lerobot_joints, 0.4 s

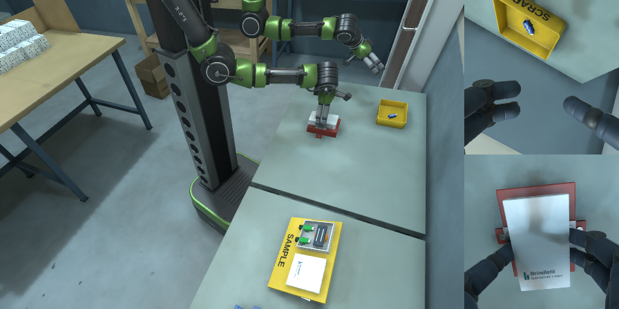R joints -40 15 69 37 -68 104, 433 147 56, 4 0 -100, 27 -96 1, 51, tips 0 -35 145, 12 34 146, -12 34 146. L joints 20 -10 104 -29 -63 -54, 522 406 149, 76 6 -64, -39 83 -39, 40, tips 0 29 129, 12 -28 131, -12 -28 130. Torso joints 816. Base. Camera 749 -653 781, -50 45 -74, 75 65 -11
{"right_j1.pos": -39.6, "right_j2.pos": 15.1, "right_j3.pos": 68.6, "right_j4.pos": 37.5, "right_j5.pos": -68.5, "right_j6.pos": 103.7, "right_grip.pos": 41, "right_thumb_x.pos": 0.0, "right_thumb_y.pos": -34.9, "right_thumb_z.pos": 145.0, "right_index_x.pos": 11.5, "right_index_y.pos": 33.5, "right_index_z.pos": 145.7, "right_middle_x.pos": -11.5, "right_middle_y.pos": 33.6, "right_middle_z.pos": 145.9, "left_j1.pos": 20.4, "left_j2.pos": -9.8, "left_j3.pos": 104.1, "left_j4.pos": -29.1, "left_j5.pos": -62.6, "left_j6.pos": -53.8, "left_grip.pos": 32, "left_thumb_x.pos": 0.0, "left_thumb_y.pos": 29.3, "left_thumb_z.pos": 129.2, "left_index_x.pos": 11.5, "left_index_y.pos": -27.7, "left_index_z.pos": 130.8, "left_middle_x.pos": -11.5, "left_middle_y.pos": -27.6, "left_middle_z.pos": 130.2, "t1.pos": 815.9, "forward.pos": 0.0, "left.pos": 0.0, "turn_left.pos": 0.0}

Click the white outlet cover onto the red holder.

{"right_j1.pos": -39.6, "right_j2.pos": 16.0, "right_j3.pos": 64.8, "right_j4.pos": 38.3, "right_j5.pos": -66.4, "right_j6.pos": 101.8, "right_grip.pos": 29, "right_thumb_x.pos": 0.0, "right_thumb_y.pos": -0.7, "right_thumb_z.pos": 132.9, "right_index_x.pos": 11.5, "right_index_y.pos": 7.6, "right_index_z.pos": 139.6, "right_middle_x.pos": -11.5, "right_middle_y.pos": 7.3, "right_middle_z.pos": 138.8, "left_j1.pos": 20.4, "left_j2.pos": -9.5, "left_j3.pos": 103.7, "left_j4.pos": -29.1, "left_j5.pos": -62.7, "left_j6.pos": -53.8, "left_grip.pos": 32, "left_thumb_x.pos": 0.0, "left_thumb_y.pos": 29.3, "left_thumb_z.pos": 129.1, "left_index_x.pos": 11.5, "left_index_y.pos": -27.8, "left_index_z.pos": 130.7, "left_middle_x.pos": -11.5, "left_middle_y.pos": -27.7, "left_middle_z.pos": 130.2, "t1.pos": 815.2, "forward.pos": -0.1, "left.pos": 0.0, "turn_left.pos": 0.0}
